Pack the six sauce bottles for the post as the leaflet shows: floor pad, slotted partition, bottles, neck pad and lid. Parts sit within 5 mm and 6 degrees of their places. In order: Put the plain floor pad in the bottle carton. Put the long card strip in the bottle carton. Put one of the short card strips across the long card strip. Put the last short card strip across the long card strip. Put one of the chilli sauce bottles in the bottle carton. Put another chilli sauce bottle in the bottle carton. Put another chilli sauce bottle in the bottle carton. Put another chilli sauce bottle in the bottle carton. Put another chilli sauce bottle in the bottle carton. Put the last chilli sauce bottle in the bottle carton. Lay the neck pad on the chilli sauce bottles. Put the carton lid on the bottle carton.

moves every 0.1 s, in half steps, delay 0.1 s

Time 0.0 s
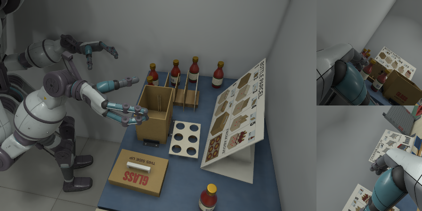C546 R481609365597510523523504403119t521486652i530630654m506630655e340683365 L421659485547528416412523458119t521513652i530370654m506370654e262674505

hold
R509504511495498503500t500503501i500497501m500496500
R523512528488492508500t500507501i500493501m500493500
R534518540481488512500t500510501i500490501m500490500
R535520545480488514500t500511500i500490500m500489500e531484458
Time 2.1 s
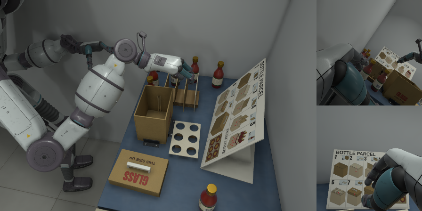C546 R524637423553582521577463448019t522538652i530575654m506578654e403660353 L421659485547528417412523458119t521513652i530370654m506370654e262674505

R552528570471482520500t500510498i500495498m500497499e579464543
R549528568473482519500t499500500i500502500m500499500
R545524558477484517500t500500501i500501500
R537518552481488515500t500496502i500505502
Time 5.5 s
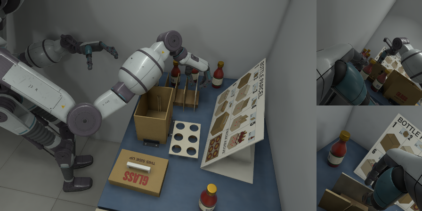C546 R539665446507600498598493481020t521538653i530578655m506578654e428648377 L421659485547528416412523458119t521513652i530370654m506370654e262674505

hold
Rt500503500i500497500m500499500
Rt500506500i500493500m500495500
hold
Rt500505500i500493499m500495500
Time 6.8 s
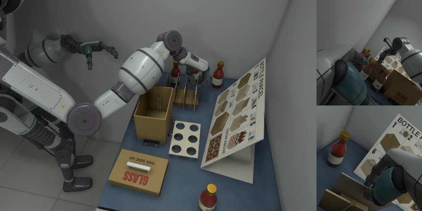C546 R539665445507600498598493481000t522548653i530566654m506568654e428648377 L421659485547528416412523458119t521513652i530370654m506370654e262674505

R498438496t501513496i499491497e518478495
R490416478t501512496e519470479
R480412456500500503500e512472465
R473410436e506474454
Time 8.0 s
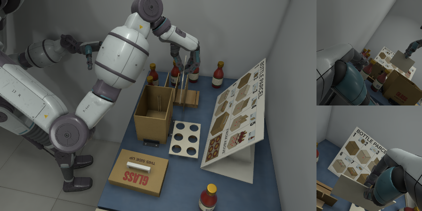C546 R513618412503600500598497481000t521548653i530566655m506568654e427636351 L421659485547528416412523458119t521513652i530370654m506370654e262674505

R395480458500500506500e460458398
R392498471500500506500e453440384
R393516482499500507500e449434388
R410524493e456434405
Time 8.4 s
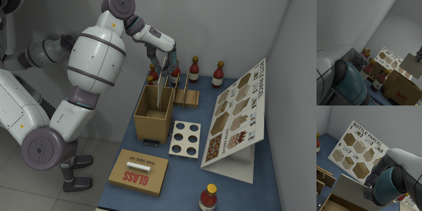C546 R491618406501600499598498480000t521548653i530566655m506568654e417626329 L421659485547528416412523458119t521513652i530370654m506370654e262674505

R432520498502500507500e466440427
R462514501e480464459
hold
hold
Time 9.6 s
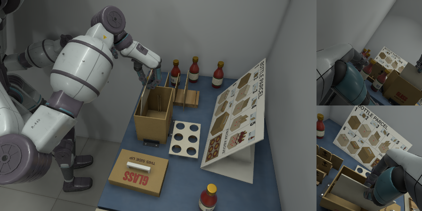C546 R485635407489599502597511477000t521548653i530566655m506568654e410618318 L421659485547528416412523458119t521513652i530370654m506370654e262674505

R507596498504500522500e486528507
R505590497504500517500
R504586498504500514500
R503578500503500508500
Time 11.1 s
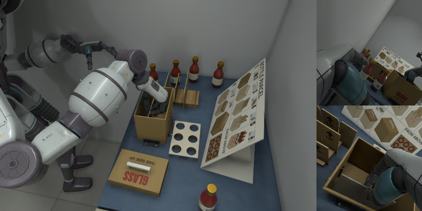C546 R486667407472596506593528478002t521546653i530567655m506568654e405628320 L421659485547528416412523458119t521513652i530370654m506370654e262674505

Rt500500499i500501500m500502500
Rt500499500i500502500m500502500
Rt500495500i500506500m500505500
Ri500507499
Rt500497500i500505500
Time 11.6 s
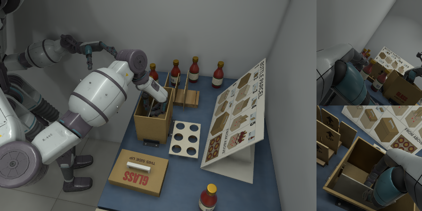C546 R486667407472596506593528478010t521542653i530572654m506573654e405628320 L421659485547528416412523458119t521513652i530370654m506370654e262674505

hold
R504492498
R510478498
R513458498
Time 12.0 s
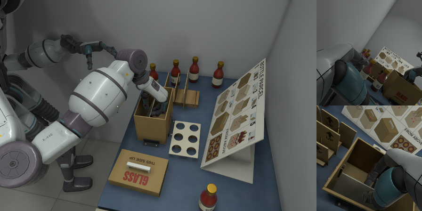C546 R487664406472596506593528478013t521541653i530574655m506574654e406628320 L421659485547528416412523458119t521513652i530370654m506370654e262674505

R510440498
R512422505500500497500
R516412515500500494500e539476516
R532426536498500487500e549486532
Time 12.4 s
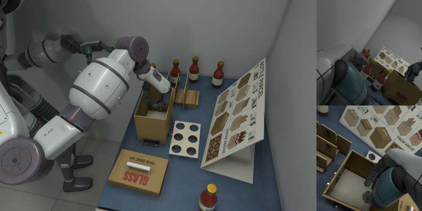C546 R491648408476597506594525478013t521541653i530574655m506574654e411624322 L421659485547528416412523458119t521513652i530370654m506370654e262674505

R553460563493498478500e554504553
R569492582491498471500e554520569
R575504590494498468500e548524572
R573508589494498468500e544524571
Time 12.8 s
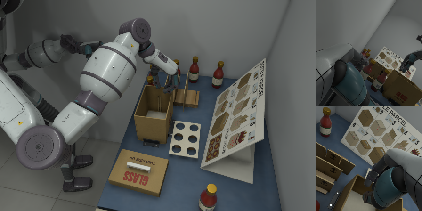C546 R505646424495600501597505478013t521541653i530574655m506574654e422626334 L421659485547528416412523458119t521513652i530370654m506370654e262674505

R573508586494496465500e540522570
R572514585492496464500e534522567
R572518585492498464500e528522568
R563524577494498468500e521522561
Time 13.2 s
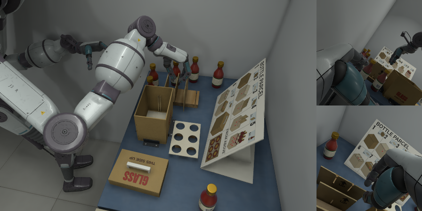C546 R519647439515599496597484480013t521541653i530574655m506574654e430630349 L421659485547528416412523458119t521513652i530370654m506370654e262674505

R549528559497498473500e511520547
R529526536497498482500
R512514516
hold
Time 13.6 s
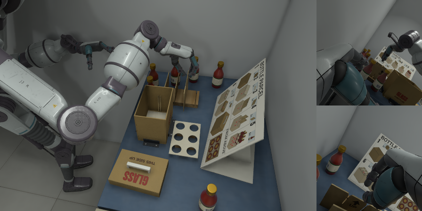C546 R527651448528596494594472482013t521541653i530574655m506574654e432633357 L421659485547528416412523458119t521513652i530370654m506370654e262674505

hold
hold
hold
R501512499504500511500t500498500i500502500m500503500
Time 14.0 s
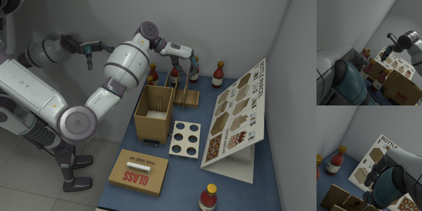C546 R527651448528596494594471482013t521541653i530574655m506574654e432633356 L421659485547528416412523458119t521513652i530370654m506370654e262674505

R504522498504500522500t500496500i500504500m500504500
R507536498506500527500
R506544500506500527500
R503548500504500517500
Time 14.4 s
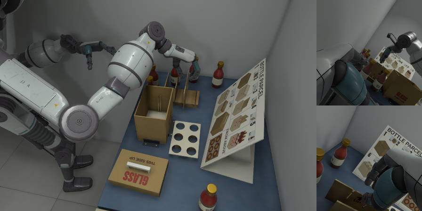C546 R527659448511599497598488481020t521538653i530578655m506578654e432634359 L421659485547528416412523458119t521513652i530370654m506370654e262674505

R500538500502500507500
R499524499
hold
hold
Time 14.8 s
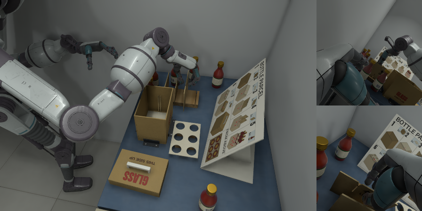C546 R527664448508600498598492481020t521538653i530578655m506578654e431636360 L421659485547528416412523458119t521513652i530370654m506370654e262674505

hold
Rt500501500i500498500m500499500
Rt500504500i500495500m500496500
Ri500495500
Rt500504500i500494500m500496500
Rt500503500i500494499m500496500
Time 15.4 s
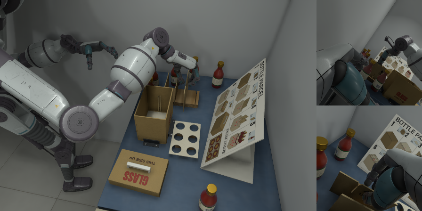C546 R527664448508600498598492481012t521542653i530573655m506574654e431636360 L421659485547528416412523458119t521513652i530370654m506370654e262674505

Rt500503500i500494499m500496500
Rt500503500i500495500m500495500
Rt500503500m500495500
Rt500504500i500497500m500495500
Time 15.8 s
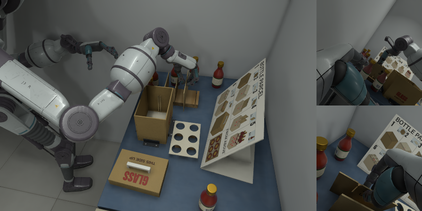C546 R527664448508600498598492481003t521545653i530567655m506568654e431636360 L421659485547528416412523458119t521513652i530370654m506370654e262674505

Rt500499500i500499500m500499500
Rt500504499i500496499
Rt501509497i500494497m500499498
R500496500t501513496i500492497m501497498
R500470500e510484498
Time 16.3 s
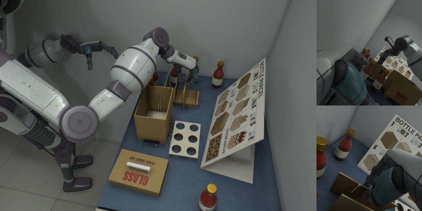C546 R527664448508600498598492481000t521546653i530565654m506567654e431636360 L421659485547528416412523458119t521513652i530370654m506370654e262674505

R500440497i499491497e518474495
R492416482m500497499e514466481
R479414463e505468467
R474406445e499464453
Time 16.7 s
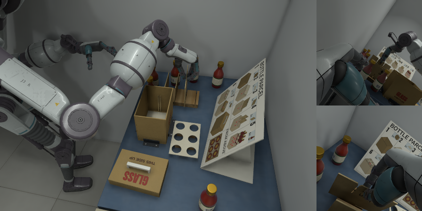C546 R526652446509600498598491481000t521547653i530565654m506567654e434630356 L421659485547528416412523458119t521513652i530370654m506370654e262674505

R469410435e494464447
R466412433e491462444
R468408434e491460447
R468410434e490458448
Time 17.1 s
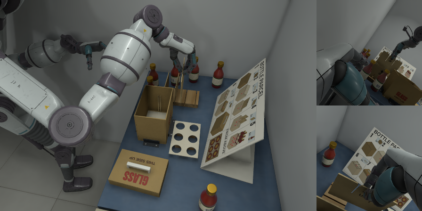C546 R519630431509600498598491481000t521547653i530565654m506567654e432622345 L421659485547528416412523458119t521513652i530370654m506370654e262674505

R462416431500502503500
R446434428500510503500
R430456428500516503500
R417488434499522504500e463486443
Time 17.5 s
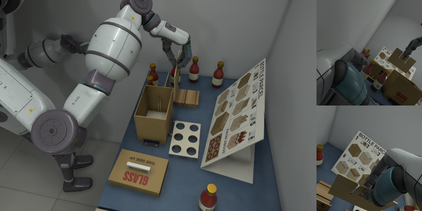C546 R508617417509600499596491475000t521547653i530565654m506567654e427616333 L421659485547528416412523458119t521513652i530370654m506370654e262674505

R411508440500526506500e461466433
R424518454500526506500e465448431
R443516465500520506500e472442444
R468510482e485462468
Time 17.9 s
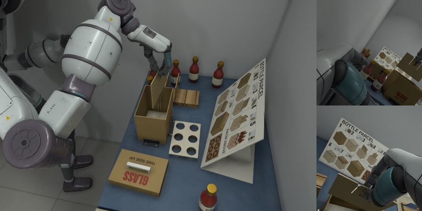C546 R493619407506600498591493460000t521547653i530565654m506567654e420608320 L421659485547528416412523458119t521513652i530370654m506370654e262674505

R487506494500504503500
R500502500
hold
hold
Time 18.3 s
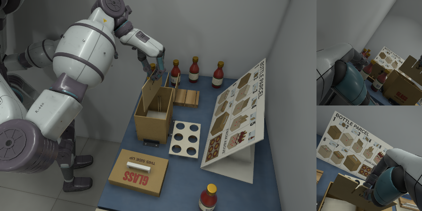C546 R491619406506600498591494458000t521547653i530565654m506567654e419606319 L421659485547528416412523458119t521513652i530370654m506370654e262674505

hold
R500524500499502499500
R501546499499500499500
R501558499499488499500
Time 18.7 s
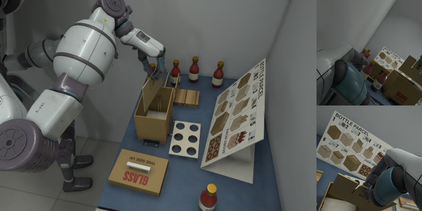C546 R491622406506600497590494458000t521547653i530565654m506567654e418608318 L421659485547528416412523458119t521513652i530370654m506370654e262674505

R501552499499474499500
R499550499501470499500
R497552500503476500500t502511497i500492497
R499556499
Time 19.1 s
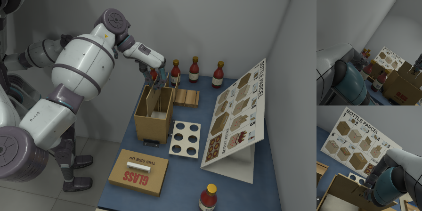C546 R491635406506600498596493474000t521547653i530565654m506567654e410608313 L421659485547528416412523458119t521513652i530370654m506370654e262674505

R500560500500496500500e479506487
R501572499500498500500
R501582499
R499588499501500501500
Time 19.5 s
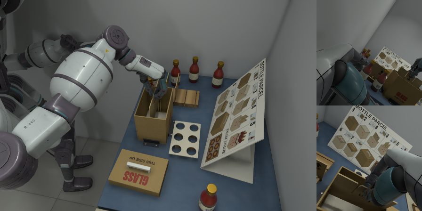C546 R492650406506600498597494476000t521547653i530565654m506567654e406611311 L421659485547528416412523458119t521513652i530370654m506370654e262674505

R500580500501500501500
R500562500501500501500
R500544500
R500520500
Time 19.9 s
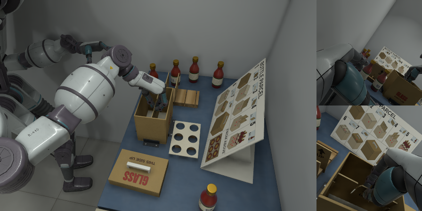C546 R491663405505600499597495476000t521547653i530565654m506567654e404616312 L421659485547528416412523458119t521513652i530370654m506370654e262674505

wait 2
R500502500t501506498i500496498m500498499
Rt500499500i500499500m500499500
Ri500501500m500501500
hold
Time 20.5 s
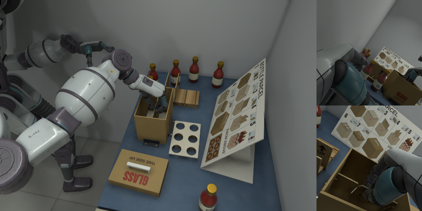C546 R491664405505600499597495476001t521545653i530566655m506568654e404616312 L421659485547528416412523458119t521513652i530370654m506370654e262674505

Rt500499500i500501500m500502500
Ri500502500m500502500
Rt500495500i500506500m500505500
Ri500508500m500505500
Rt500497500m500505500
